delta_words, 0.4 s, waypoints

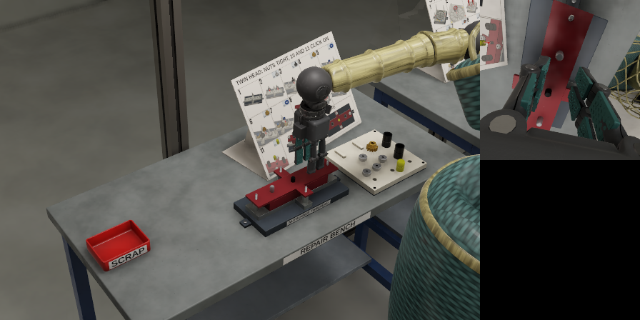R 181 1086 1433, 1 100 1, 59 0 -81, 38. Base. Camera 1211, 0 60 80, 100 0 0

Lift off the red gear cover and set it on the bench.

R left 75 down 12 near 45 tipaway 0 B500500500
